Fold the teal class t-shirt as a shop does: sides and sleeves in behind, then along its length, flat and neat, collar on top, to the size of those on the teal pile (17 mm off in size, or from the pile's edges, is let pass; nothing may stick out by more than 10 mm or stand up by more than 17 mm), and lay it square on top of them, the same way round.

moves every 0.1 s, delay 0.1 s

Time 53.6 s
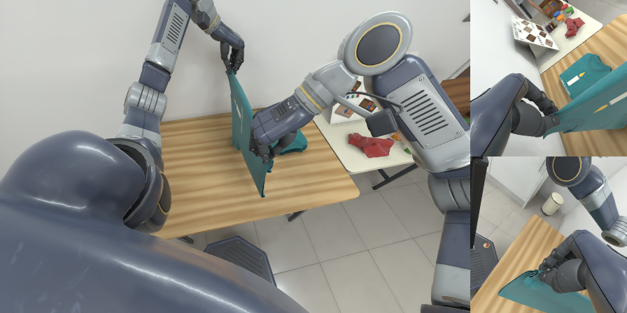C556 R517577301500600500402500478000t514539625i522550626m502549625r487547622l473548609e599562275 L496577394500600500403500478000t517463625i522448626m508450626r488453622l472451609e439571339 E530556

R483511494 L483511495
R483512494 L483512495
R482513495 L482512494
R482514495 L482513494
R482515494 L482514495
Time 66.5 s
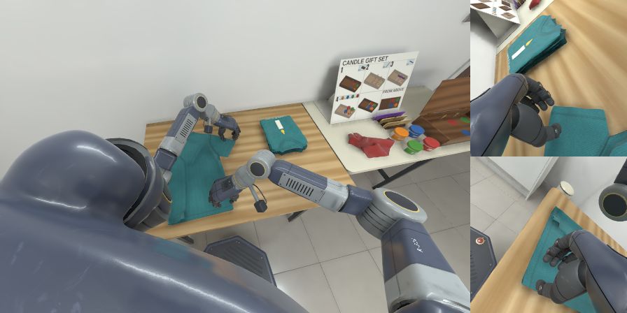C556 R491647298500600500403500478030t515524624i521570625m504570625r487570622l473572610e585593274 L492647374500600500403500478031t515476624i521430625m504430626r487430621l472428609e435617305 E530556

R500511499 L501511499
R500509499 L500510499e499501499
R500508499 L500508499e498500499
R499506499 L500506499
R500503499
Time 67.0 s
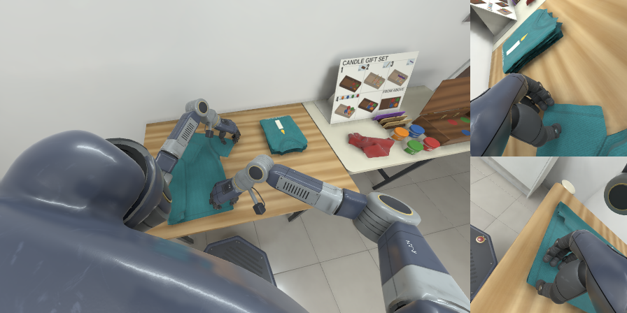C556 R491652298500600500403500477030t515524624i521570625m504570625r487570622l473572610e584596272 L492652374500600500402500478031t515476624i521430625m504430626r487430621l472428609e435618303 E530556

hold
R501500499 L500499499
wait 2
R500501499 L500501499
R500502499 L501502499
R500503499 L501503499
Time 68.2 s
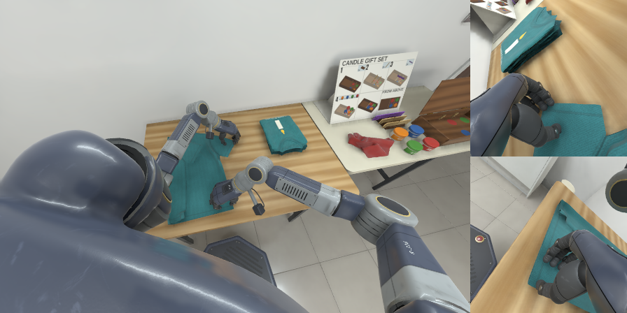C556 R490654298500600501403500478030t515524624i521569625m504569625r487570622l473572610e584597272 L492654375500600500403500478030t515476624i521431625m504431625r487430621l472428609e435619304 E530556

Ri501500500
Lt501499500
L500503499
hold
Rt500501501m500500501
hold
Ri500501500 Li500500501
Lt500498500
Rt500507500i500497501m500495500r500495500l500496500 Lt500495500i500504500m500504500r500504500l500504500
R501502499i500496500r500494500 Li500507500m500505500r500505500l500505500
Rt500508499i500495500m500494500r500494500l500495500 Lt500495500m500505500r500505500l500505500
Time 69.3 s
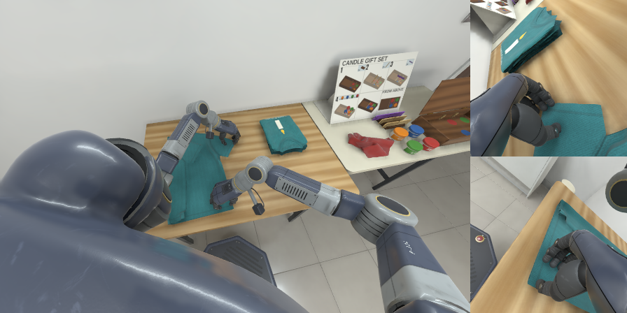C556 R491654298500600501403500478026t515527625i521568626m504567626r487567622l473570610e584597272 L492654375500600500403501478026t515474624i521433626m504433625r487433621l472430609e435618304 E530556

Rt500508499i500494499m500494499r500494500l500495500 Lt500495500i500507500m500505500r500505500l500506500
Ri500495500m500494499r500494500l500495500 Lt500495500i500507499m500505500r500505500l501506500
Rt500505500i500495500m500495500r500494499l500494500 Lt500495499i500507499m500505500r500505500l501506500
Rt500504500i500496500m500495500r500494499l500494500 Lt500494500i500506500m500505500r500505500l500506500
Rt500505500i500495500m500495500r500494500l500494500 Li500505500m500505500r500505500l500506500
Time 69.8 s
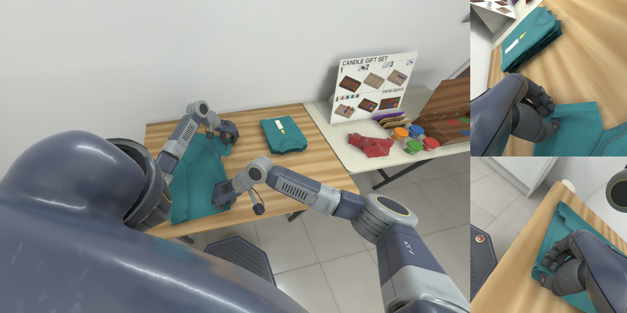C556 R491654298500600501403500478010t515535625i521561625m504560625r487558622l473563610e584597272 L492654374500600500403500478014t515470625i521442625m504440625r487440622l473438610e435618304 E530556

R501503499t500505500i500495500m500495500r500495500l500494500 Lt500495500i500505500m500504500r500505500l500506500
Rt500506500i500495500m500495500r500495500l500494500 Lt501493499i500506499m500505500r500505500l500506500
Rt500507500i500494500m500495500r500494500l500494499 Lt501493499i500506499m500505500r500505500l500506500
R501502499i500494500m500494500l500494499 Lt501493500i500505499m500505500r500505500l500505500
Rt501502498i500493498m500493499 Lt501499500m500505500r500505500
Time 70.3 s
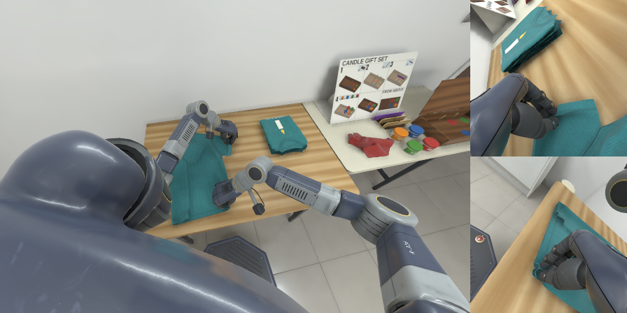C556 R490654298500600500403500478000t514539626i521555626m504553626r487549622l472552609e584597272 L492654375500600500403500478000t514464625i521450626m504448625r487448622l472449610e435618304 E530556

R501503499t501512496i499492497m501494498 Lt501496499i500502499m500501500
Rt503530489i498484494m501491496 Lt502481493i499510496m500504498
Rt505544480i497478490m501489493 Lt504467485i498517492m501507495
Rt506547476i497475488m501487493 L500503498t506457477i497522488m501510494
Li497522489
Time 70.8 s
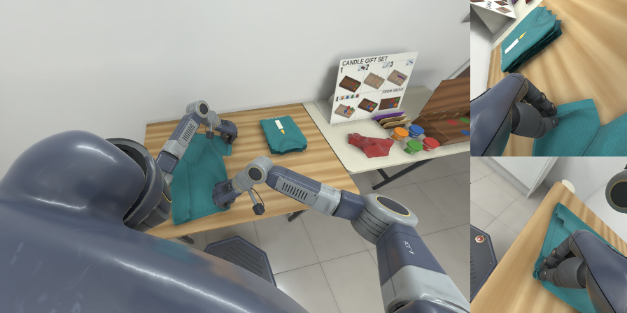C556 R490654298500600501403500478000t514541626i522553626m502550626r487547622l472549609e584597272 L492654375500600500403500478000t514464625i521451625m505451625r487453622l472451610e435618304 E530556

Lt506459478i497523488
hold
hold
hold
R501502498
L501503498
hold
R501503498
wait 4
R501501498500500499500 L501499498500500499500
R500500498500500498500 L500495498500500498500
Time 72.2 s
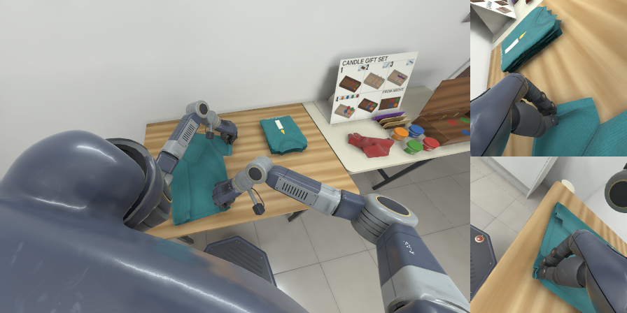C556 R490654298500600501402500478000t517542626i523553627m508551627r487547622l472549609e584597272 L492654374500600500403500478000t515462625i522450626m506451625r487453622l472451610e435618303 E530556

R500499498500500497500 L499491498500500498500
R500498498 L498488498500500498500
R499497498500500498500 L496486498500500498500
R498496498500500497500 L495486497501500497500
R498495498501500497500 L494486497501500497500
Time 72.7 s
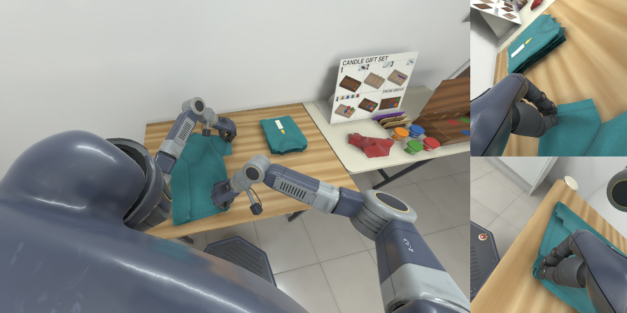C556 R490653298504600501403504478000t517542626i523553627m508551627r487547622l472549609e583595274 L491649374504600500403504477000t515462625i522450626m506450625r487453622l472451610e434618303 E530556

R498495498501500497500 L492485497501500497500
R497496497501500497500 L490484497501501497500
R496496497501500497500 L488485496500501497500
R496496497501500497500 L486485496500500497500
R496495498501500497500 L484486495501500497500
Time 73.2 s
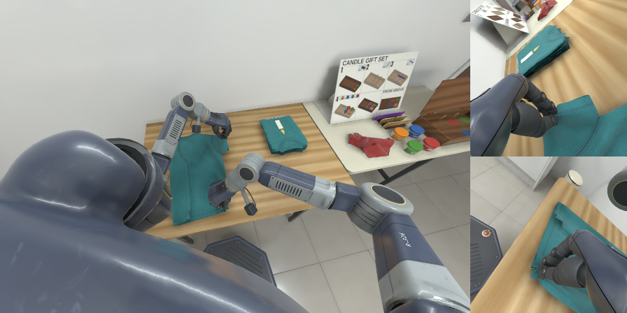C556 R489651297510599502403511478000t517542626i523553627m508551627r487547622l472549609e580592277 L486641372511599502403511478000t515462625i522450626m506450625r487453622l472451610e432618301 E530556

R495495498501500496500 L481488494501500497500
R494496497501500496500 L480489494501500496500
R494497496501500496500 L478490494501500496500
R494497497501500496500 L477491494500500496500
R493498497501500497500 L476493493500500496500e491499493
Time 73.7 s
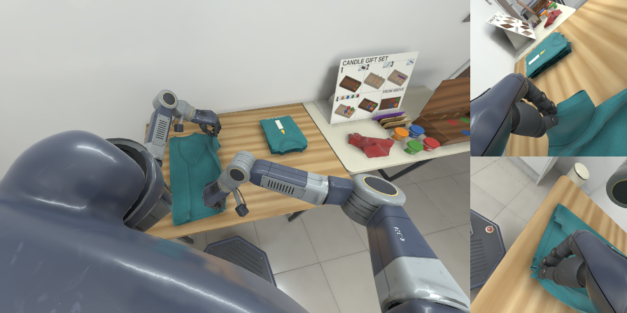C556 R486648296518598504404518478000t517542626i523553627m508551627r487547622l472549609e576589281 L475634370518598504404518478000t515462625i522450626m506450625r487453622l472451610e430619297 E530556

R493498497501500497500 L475495493501500497500
R493499497501500496500 L474498493501500497500
R493499497501500496500 L475500493501500496500
R493500497501500496500 L475502493501500496500
R494500497501500496500 L476504494500500497500
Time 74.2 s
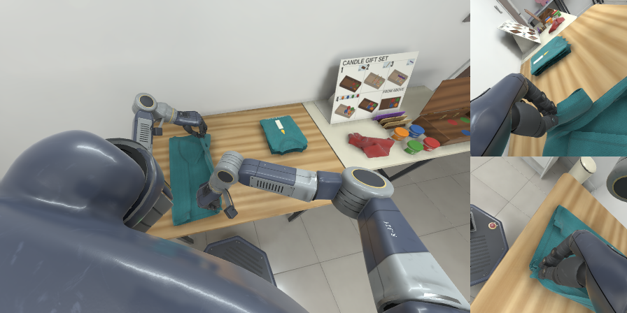C556 R482648295524597506406525479000t517542626i523553627m508551627r487547622l472549609e569586284 L461633366525597506406526479000t515462625i522450626m506450625r487453622l472451610e426619292 E530556

R495501497501499496500 L478506494500500496500
R495501497501500496500 L480508494501500496500
R495502497501500497500 L482509494501500497500
R495502497501500497500 L483510495501500497500
R496502497501500496500 L485511496501500497500
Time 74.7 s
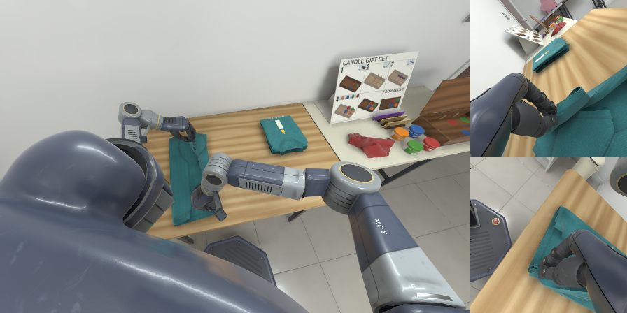C556 R479648295531595507407531479000t517542626i523553627m508551627r487547622l472549609e563584286 L451637364531595507408532479000t515462625i522450626m506450625r487453622l472451610e425620288 E530556

R497503497501500497500e490495503 L487511496501500497500
R497503498500500497500 L490511496
R498502499500500497500 L492511496500500498500
R498502498501500497500 L493511497500500497500
R499502498501500498500 L494511498501500497500
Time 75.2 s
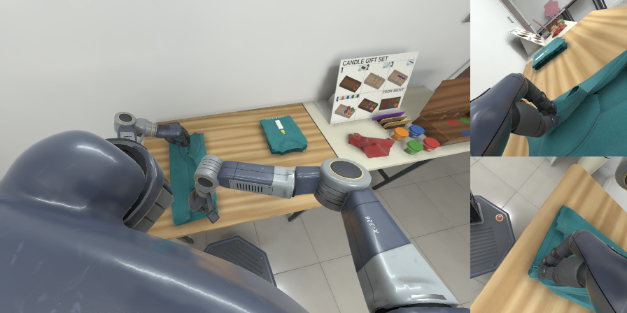C556 R478650294537592508410538479000t517542626i523553627m508551627r487547622l472549609e558582287 L444644362537593508410538479000t515462625i522450626m506450625r487453622l472451610e425620286 E530556

R499502498501500498500 L496510498501500498500
R499502498501500498500 L498509498501500498500
R500502498500500498500 L499508498
R500502498500500498500 L499507498500500499500
L500504499
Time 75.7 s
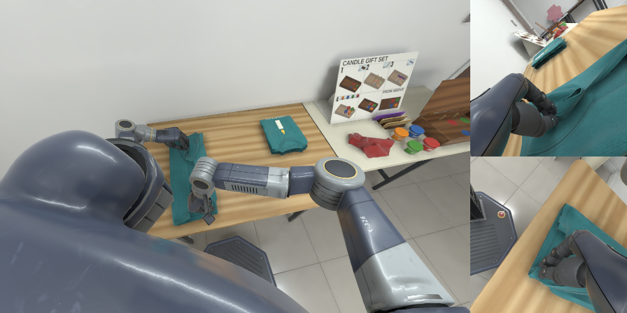C556 R477651294541591509411542480000t517542626i523554627m508551627r487547622l472549609e555582287 L442649362541591509411542479000t515462625i522449626m506450625r487453622l472451610e426621286 E530556

hold
hold
hold
R499499499500500502500t503541479i496476489m497488493r500501500l500502501 L499499498501500501500t505463480i497521489m499509495r500499500l500499500
R498498498500500504500t500521490i498493497m496498496r500508501l498508501 L498498498501501503500t503480491i498507496m498499498r500491501l499491501
R498498498500500504500t498493498i499508499m497511499r500515501l499517501 L498498498500501504500t501504498i499489500m499486500r500484501l499484501e495497499
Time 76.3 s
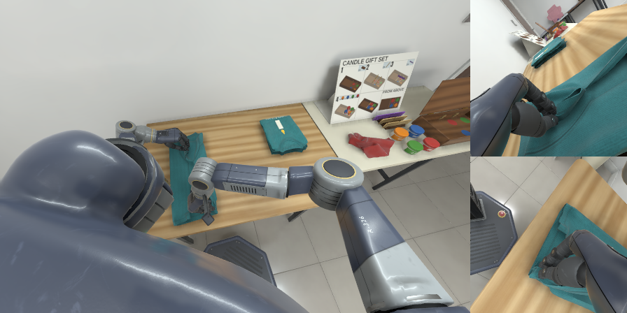C556 R477651294541591509412542480000t517542626i523554627m508551627r487547622l472549609e554582287 L442651362541591509412542479000t515462625i522449626m506450625r487453622l472451610e426621286 E530556

R498499498499500504500t498482499i499514499m498514499r499520500l500518500 L498498498499500504500t500515500i500484500m499487500r500482500l500481500
R497499498499500504500t499478499i499518499m499515499r501515500 L498498498499500504500t501518501i500482500m499484501l501489499
R497498499499500504500t500485500i499510499m499510500r501508499l501507499 L498498499499500504500t500513501i500489499r500492499l501494499
R497498499499500504500t500495500i500502499m500504500 L498498499499500504500t500504500i500497499m499495500l501496499
R498499498499500504500i500498500l501502500 L498497498500500504500i500501500m500499500
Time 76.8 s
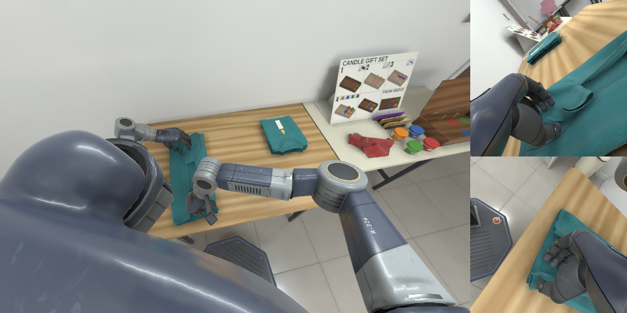C556 R475651293534594508409535479028t515526624i521570626m504567625r487568622l472569610e557584287 L440650361534594508409535480027t515474624i521431626m504433625r487433622l472432610e424620286 E530556

R498499498500500504500t500501500 L498497498500500504500
R497499498500500504500t500501500 L498498498499500504500
R494499497499500505500 L495499498499500505500
R491499497499500506500 L491499497499500505500
R489499497499500507500 L488499496499500506500
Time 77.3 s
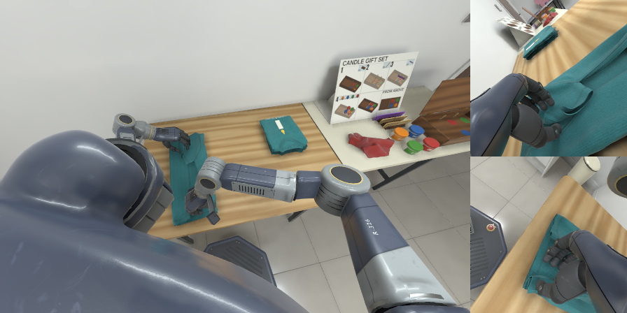C556 R473651293527596506406527479030t515524624i521570626m504569625r488569621l473572609e559587286 L438650361527596506406528479031t515476624i521431625m504430625r487430621l473428609e423619286 E530556

R488499497499500507500 L488498496499500506500
R489499496498500507500 L489498496499500506500
R490499496498500507500 L489498496499500507500
R492498497499500508500 L489499496498500507500
R493497497499500508500e504505497 L490498496498500507500
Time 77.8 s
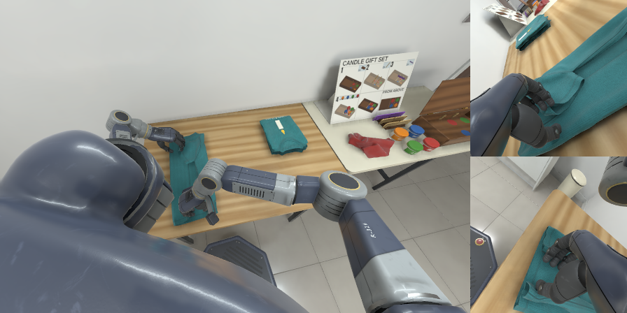C556 R466651291513599503403513478030t515524624i521570626m504569625r488569621l473572609e560591283 L431649359514599504403515479031t515476624i521431625m504430625r487430621l473428609e421618285 E530556

R493492497498500508500 L490494497499500507500
R494486498499500507500 L490490497499500507500
R497484498 L493487497499500506500
R500485498 L496485497499500504500
R501486499499500500500 L499485498
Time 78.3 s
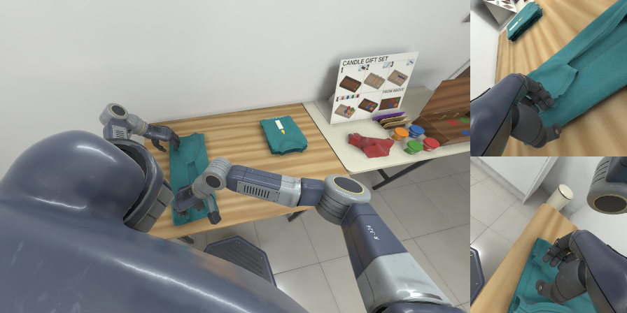C556 R462646290500600501403500477030t515524624i521570626m504569625r488569621l473572609e562592282 L425647358502600501402503478031t515476624i521431625m504430625r487430621l473428609e418616286 E530556

R501486499 L500486498
R502486499 L501486497
R503486499 L501486497
R503487499 L501486497
R503488499e503492503 L501486496e494495500
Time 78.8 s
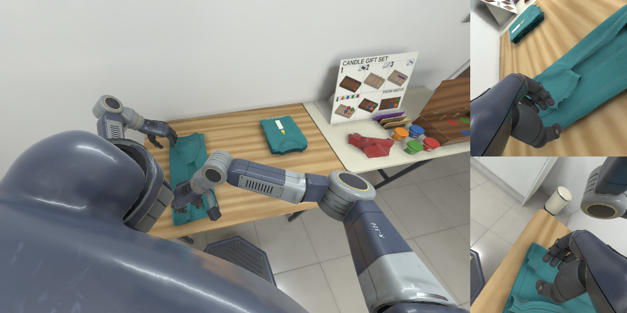C556 R463638290500600500403500478030t515524624i521570626m504569625r488569621l473572609e563590284 L425638357500600500402500478031t515476624i521431625m504430625r487430621l473428609e416614287 E530556

R504488500 L501487496
R504489500 L500489497
R503494499 L501493498
L501497498
hold
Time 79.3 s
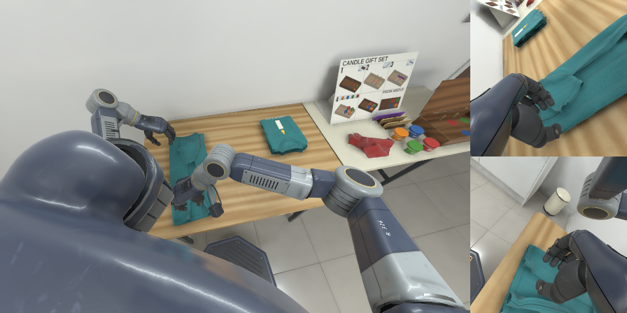C556 R464633291500600500403500478030t515524624i521570626m504569625r488569621l473572609e565587285 L425633356500600500402500478031t515476624i521431625m504430625r487430621l473428609e414613287 E530556

hold
R504500500501500500500t500504500i500495500m500496500r500496500l500496500
R509501501t500505500i500494500r500495500l500495500
R511502502i500494500m500495500r500495500l500495500
R512503502500500501500t500504500i500494500m500495500r500495500l500495500
R512504502t500504500i500494500m500495500r500495500l500494500
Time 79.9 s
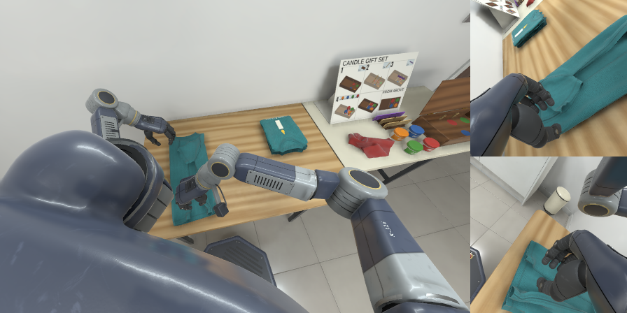C556 R467633292500600500403500478021t515528624i521564626m504565625r488565621l472567610e567587284 L425633356500600500402500478031t515476624i521431625m504430625r487430621l473428609e414613287 E530556

R513505502t500504500i500494500m500495500r500495500l500494500
R513506502t500504500m500495500r500495500l500495500 L500499499
R512507503t500504500m500496500
R511508502500500501500t500504500i500499500
R510509502t500502499i500498499e509504495
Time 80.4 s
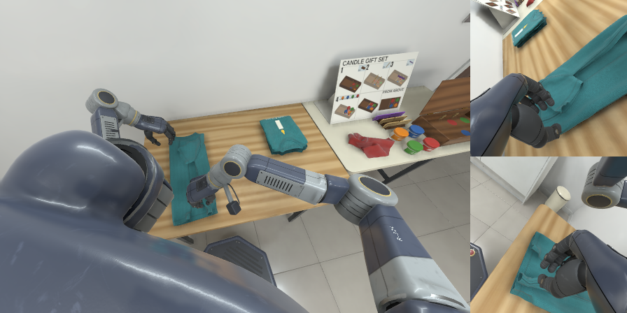C556 R474636294499600500403499478008t515534624i521557626m504557625r488557622l472559610e573590281 L425633356500600500402500478031t515476624i521431625m504430625r487430621l473428609e414613287 E530556

R509510501500500501500t501509497i500494498m500497499e507503496
R507511501t500502500i500498500m500499500
R506513501500500501500t500507498i500497499m500498499
R505514501500500501500t501512496i499494498m500497499
R503514500t499497501i500503500m500501500
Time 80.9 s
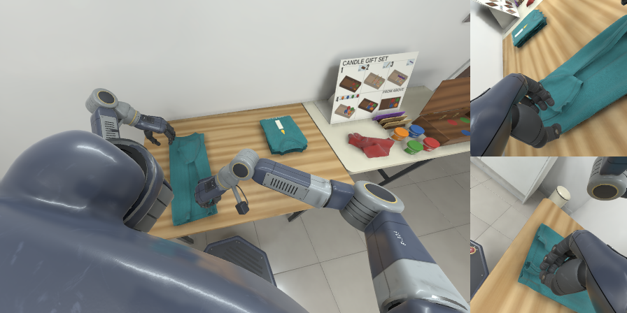C556 R478642295498600500403498478000t516540623i521553625m504555625r488557622l472559610e577593278 L425632356500600500402500478031t515476624i521431625m504430625r487430621l473428609e414613287 E530556

R502513499m500502501
R501512499t500495502
R500510499
R500508499500500501500
R500507499
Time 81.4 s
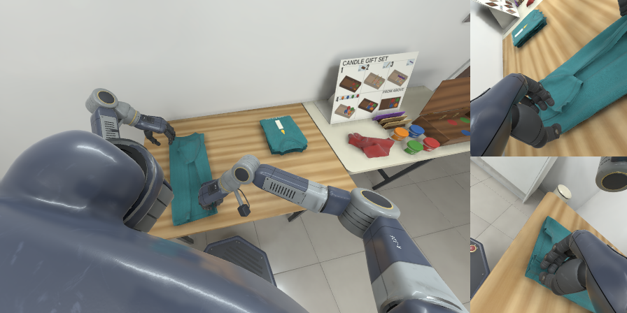C556 R479650296497600500403497478003t515538624i521556625m504556625r488557622l472559610e577597275 L425632356500600500402500478031t515476624i521431625m504430625r487430621l473428609e414613287 E530556

R501504499
hold
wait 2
R500500498
R500501498
hold
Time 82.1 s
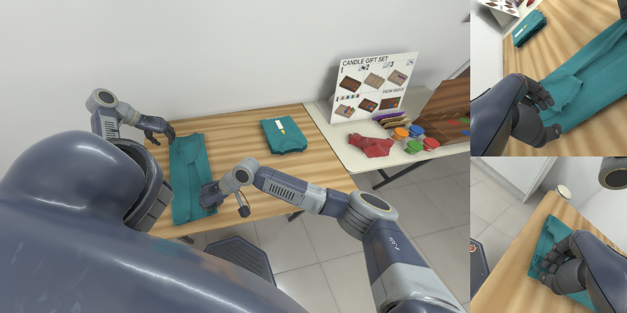C556 R479652296496600499403496478003t515538624i521556625m504556625r488557622l472559610e577599274 L425632356500600500402500478031t515476624i521431625m504430625r487430621l473428609e414613287 E530556

hold
R500501499
hold
R500501499
hold
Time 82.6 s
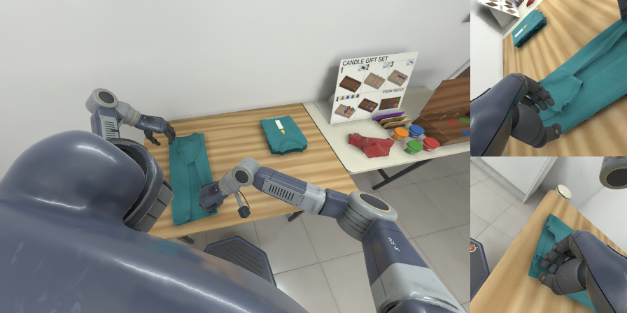C556 R479653296496600499403496478003t515538624i521556625m504556625r488557622l472559610e577599274 L425632356500600500402500478031t515476624i521431625m504430625r487430621l473428609e414613287 E530556

hold
R501501499i500500501
hold
R500501499
hold
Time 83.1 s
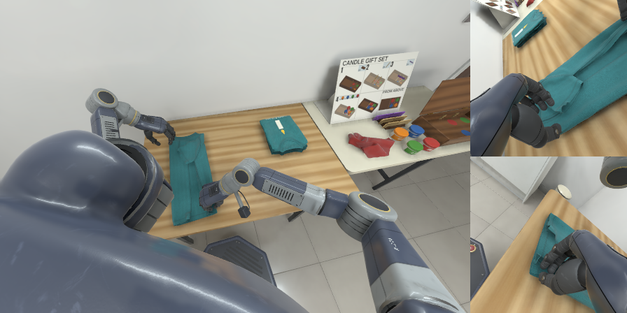C556 R479653296496600499403496478003t515538624i521555626m504556625r488557622l472559610e577599274 L425632356500600500402500478031t515476624i521431625m504430625r487430621l473428609e414613287 E530556

hold
hold
Rm499501500
R501501499i500501500
R501502499
hold
Ri500501500m500501501
hold
R500502499
Rm501500501
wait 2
Rt500491500i500511500m500511500r500508500l500507500
R499501498t500480499i500522499m500516499r500512500l500514500
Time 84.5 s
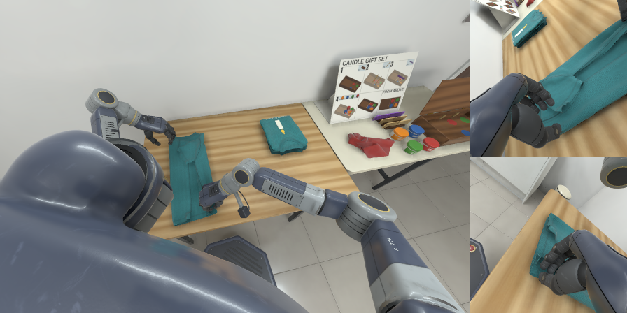C556 R479653296496600499403496478002t515538624i521555625m504555626r488557622l472559610e576599274 L425632356500600500402500478031t515476624i521431625m504430625r487430621l473428609e414613287 E530556

R498501498t500474499i499531498m500530498r500523500l500518501
R497501498t500481500i499531497m500527498l499518500
R496501498i499523497m500525497r500512500l500513499
R496500498i500513498m500515498r500506500l501508499
R497501498i501497502m500508500
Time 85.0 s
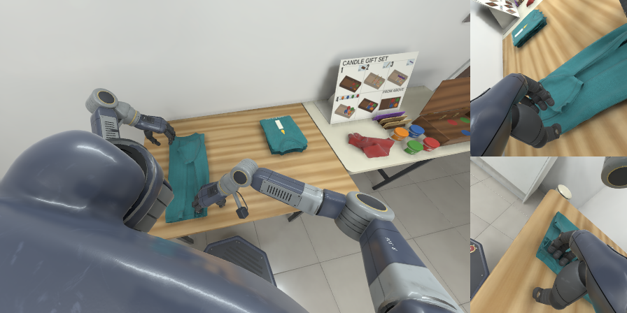C556 R477654295496600499403496478065t515511624i520593622m504590623r488581622l472582610e575599274 L425632356500600500402500478031t515476624i521431625m504430625r487430621l473428609e414613287 E530556

R498501498i501488503m500501501
R497502498i501487503m500497502
R497502498t500501500i500489502m500495502
R498502498i500491501m500494502
R498502498t500502500i500491501m500494502
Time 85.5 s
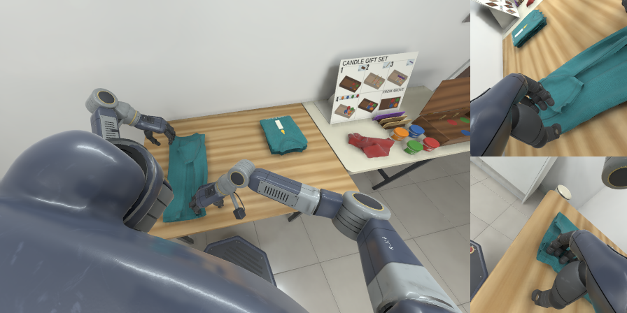C556 R476654295496600499403496478067t515508624i521588625m504593623r488584622l473586609e574600275 L425632356500600500402500478031t515476624i521431625m504430625r487430621l473428609e414613287 E530556

R498502498m500495502
R498502498m499496501
R499502498i500495500m499496500
R499503498i500497500
R498502498m500498500
